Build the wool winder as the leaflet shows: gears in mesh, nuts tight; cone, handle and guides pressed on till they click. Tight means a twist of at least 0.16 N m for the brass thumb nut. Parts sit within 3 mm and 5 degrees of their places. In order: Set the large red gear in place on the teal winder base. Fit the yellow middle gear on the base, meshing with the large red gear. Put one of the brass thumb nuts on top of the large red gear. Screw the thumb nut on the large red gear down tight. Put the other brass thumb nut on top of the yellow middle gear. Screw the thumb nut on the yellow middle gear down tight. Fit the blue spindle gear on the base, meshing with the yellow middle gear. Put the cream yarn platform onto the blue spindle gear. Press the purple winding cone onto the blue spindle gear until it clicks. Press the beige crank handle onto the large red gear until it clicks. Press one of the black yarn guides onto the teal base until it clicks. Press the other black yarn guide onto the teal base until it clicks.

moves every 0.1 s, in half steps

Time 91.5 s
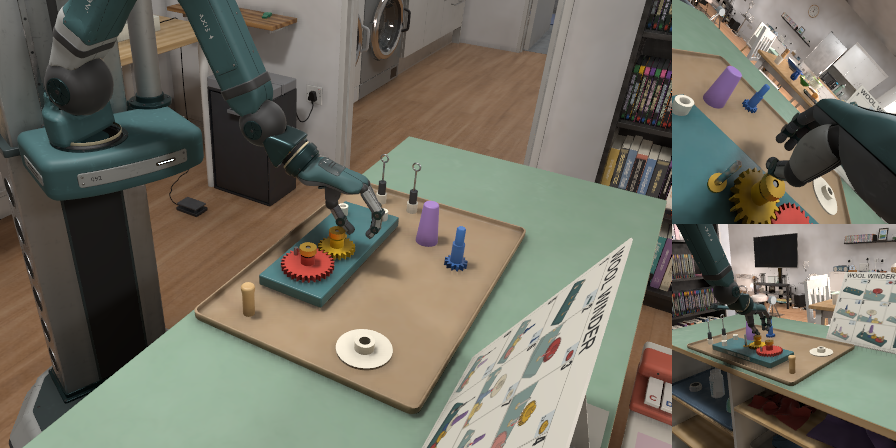C531 R517640476527596489588471463025t516533622i522573626m504573625e435525503

R505502475500500500500t496496501
R504504473t500490502
R499504474500502500500t502489502
R495504475t502491501
R490504475502502499500t501491501
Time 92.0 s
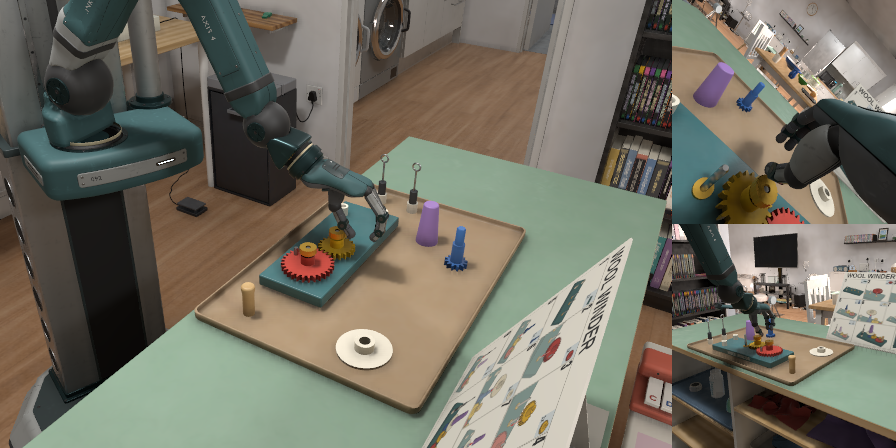C531 R518640473526596488588471462031t516527624i522573626m504573625e436526502

R486506476502502499500t499491501
R481506479t498490501
R479506483501500502500t497489501
R477506487501500502500t496487501
R474508491t496485501
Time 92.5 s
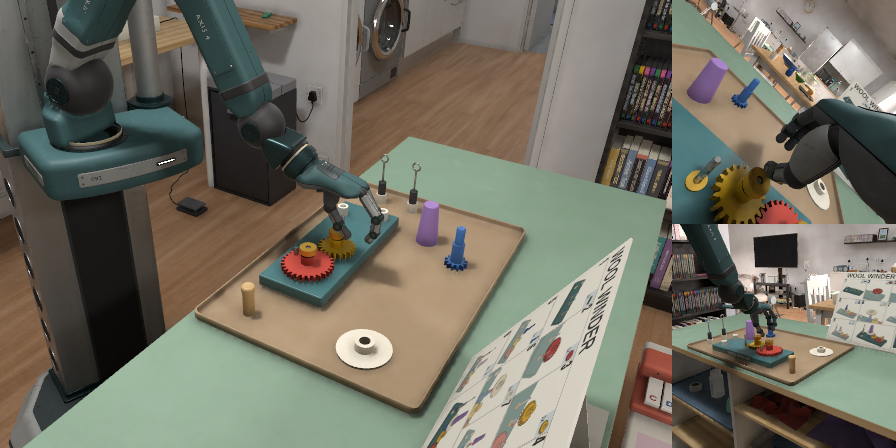C531 R516639471527596488587471460030t517528623i522573626m504573625e434525502

R472508495t496483502
R472510498t497481502
R474510501t499478502
R478510503t502477502
R476512507t505474502
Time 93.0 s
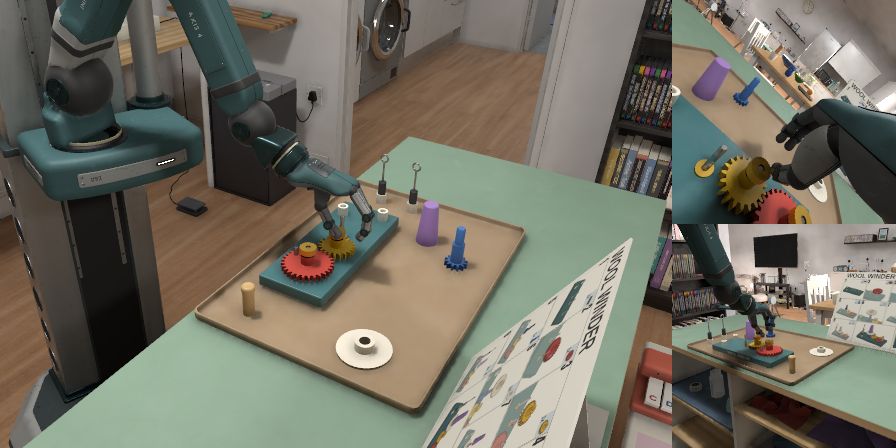C531 R512639473527596488587471460030t508528622i522573626m504573625e432524503

R471510508501498502500t508474502
R478506500499496503500t510483501
R484504491497494507500t502508500
R492506488493488515500t500516500
R499508491490484521500t499515499
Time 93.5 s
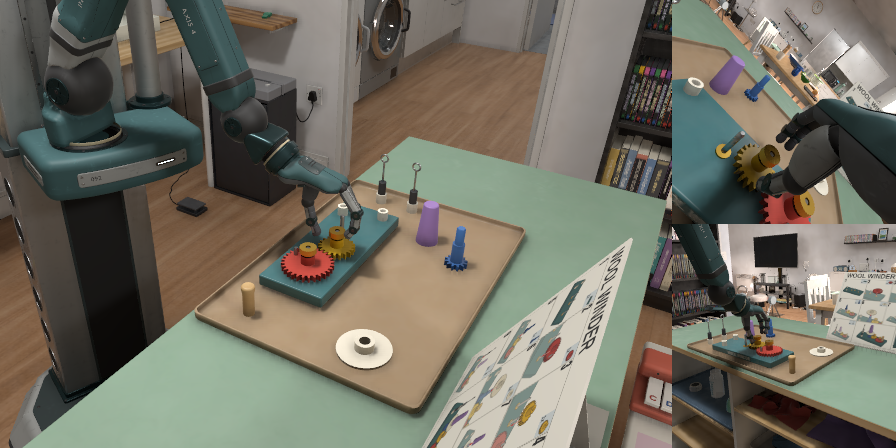C531 R507641476522597486590475465046t516512625i522573626m504573625e431523504

R504508492490480524500t499508499
R503506493489478522500
R503506493489478522500
R502508492490478521500
R502510492492478520500
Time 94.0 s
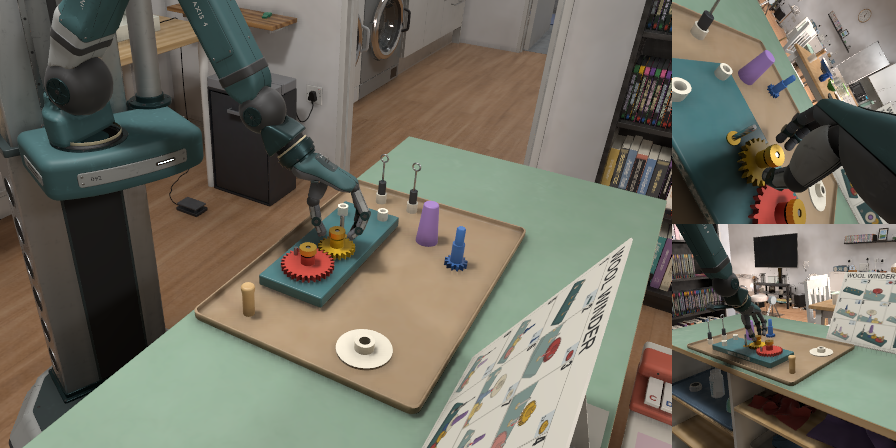C531 R508642477505598479598491484038t515520624i522573626m504573625e431523505

R500508493494480519500
R499504491496488512500
hold
hold
Rt500503500i500493499m500496500
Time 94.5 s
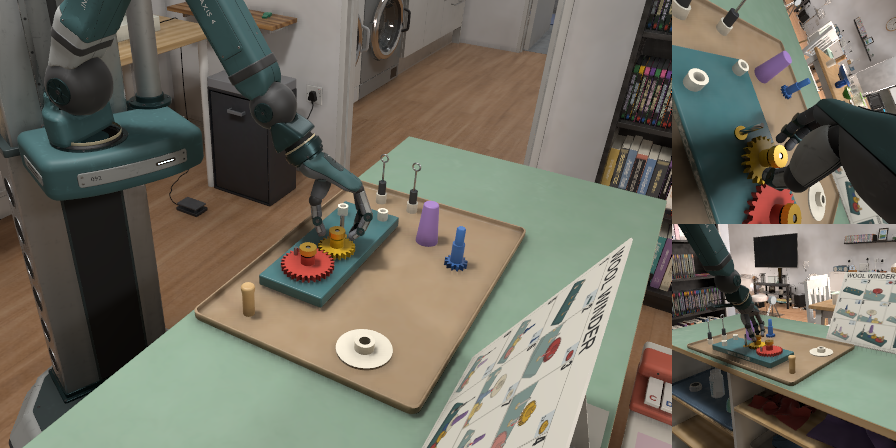C531 R508642478498597476600500493038t515520624i522573626m504573625e432523505

hold
Rt500503501m500496501
Rt500503500i500496500m500496500
Rt500504500i500496500m500495500
Rt500505500m500495500
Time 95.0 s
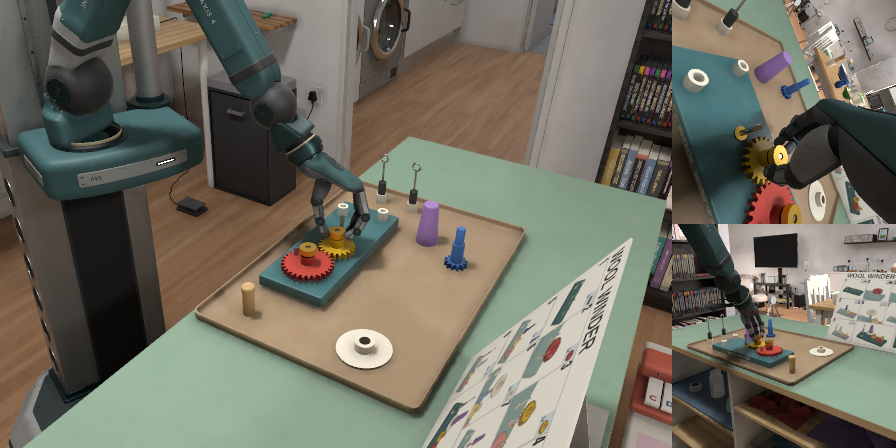C531 R508642478499597476600500493025t515525624i522565625m504565625e432523505

Rt500504500i500501500m500495500
Rt500499500m500495500
Rt500505499i499497499m500499499
Rt501514497i499491498m500496498
R496504483t501518495i499489497m500495497
hold
R499504484502500499500i500489497m501494498
R498502482509508499500t501518495i500488497m501493498
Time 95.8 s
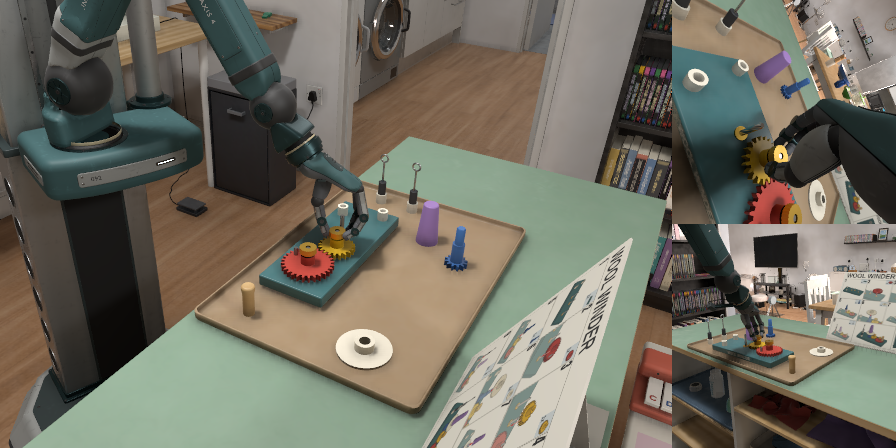C531 R508642478499597476600500493020t516528624i521563625m504563625e432523505

R499502481516518499500t501521494i499487496m501492497
R499502481520524498500t501519494i499488496m500493497
R496502481519524496500t501517495i499491497m500494498
R496502481518524495500
R496502481518526495500
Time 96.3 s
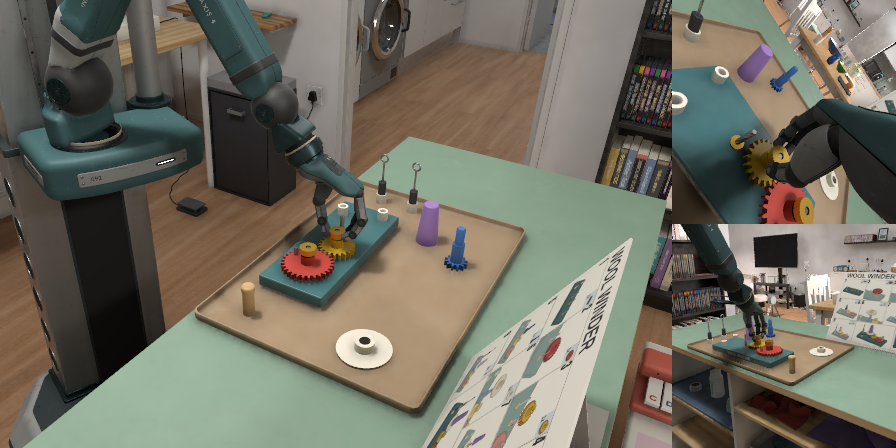C531 R508642478498600492596500471020t513528624i522562625m504563625e432523505

R495502479518526495500t504519495i499490497
R495502479515524494500t505521494i499488496m501492497
R496502481511514495500t506523492i499487495
hold
hold
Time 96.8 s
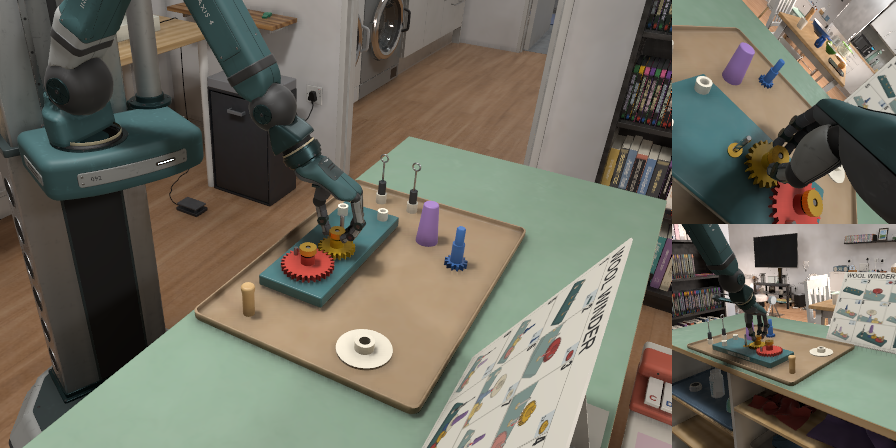C531 R508642478501600501591500458019t512528624i522562625m504563625e432523504

R496502481508510497500t507523493
R495502479515520494500
R495502479518526490500
R494504480518526490500t509524493
R494504480516526489500
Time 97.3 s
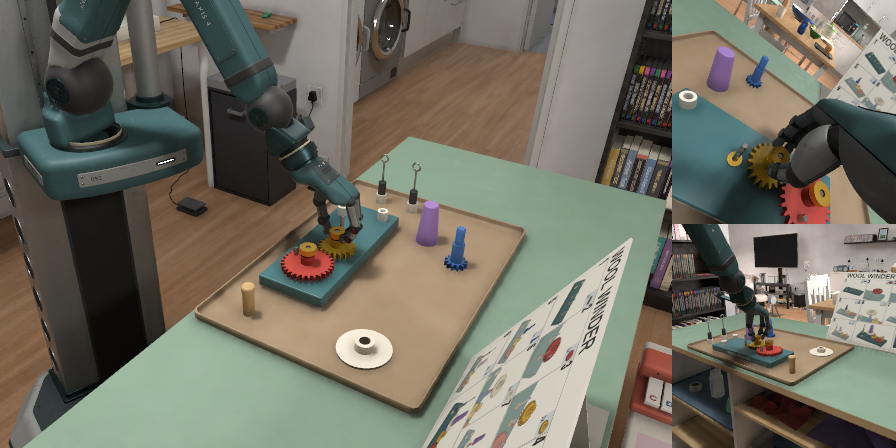C531 R508642478507599511583500444019t511528624i522561625m505563625e432523503

R492504478515524490500
R492504478513522491500t510524492i498488496
R494504480512518492500
Rt511524492
R495504482503504498500
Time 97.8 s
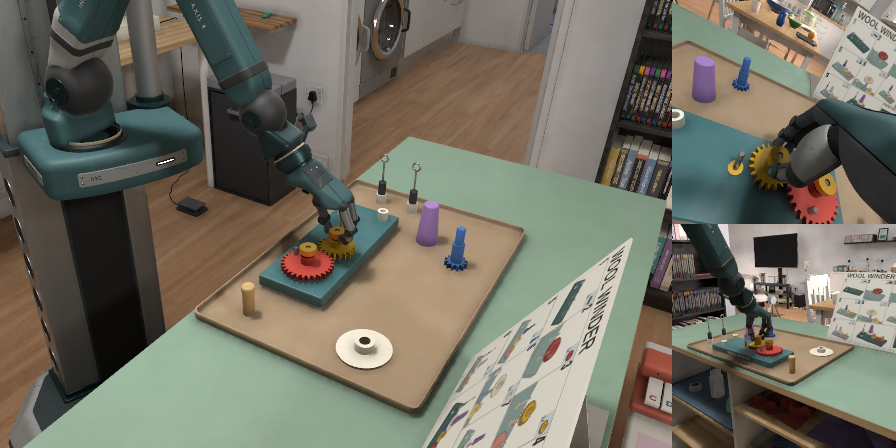C531 R508642478517597518573500431019t512528624i522562625m505563625e431523503

hold
Rt512524491i498487495m500491496
Rt510518495i498490497m500493498
Rt503506499i499497499m500498499
Rt499499500i500501500m500501500
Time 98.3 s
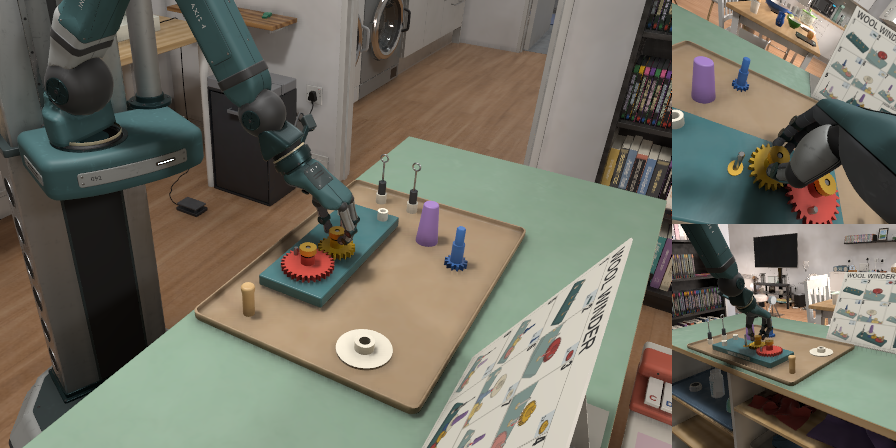C531 R508642477517597518573500431021t512527624i522563625m505564625e431523503

Rt500497500i500503500m500503500
Rt500496500i500505500m500505500
Rt502493500i500510500m500509500
Rt503495500i499508500
Rt503498500
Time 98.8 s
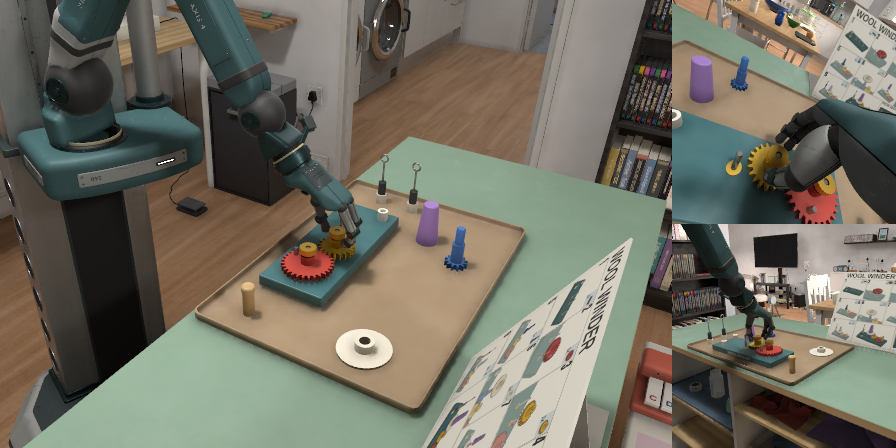C531 R508642477517597518572500431038t514520624i522573625m504573625e431523503

Ri499501500
hold
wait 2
R498502487497492502500
R499500488492486506500
R499500488488480508500
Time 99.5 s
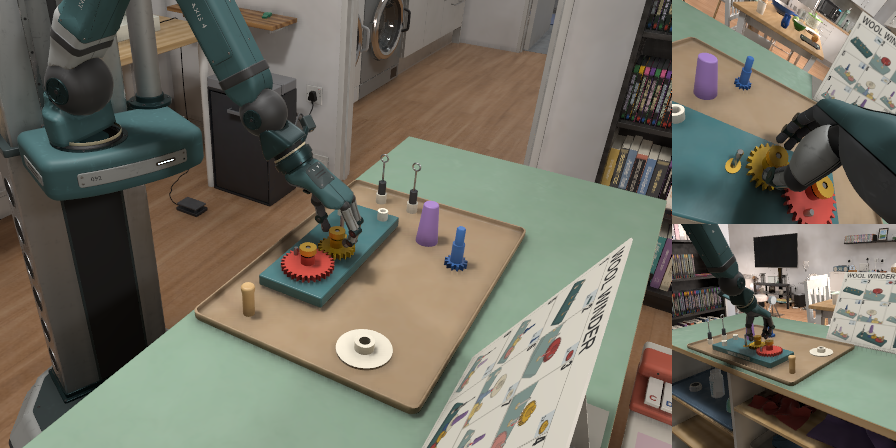C531 R508642477514598515576500436038t515520624i521573625m504573625e431523503

R499502488487476509500
R499504491485474510500
R499504491485474510500
R499502491485474510500
R499502488484474509500
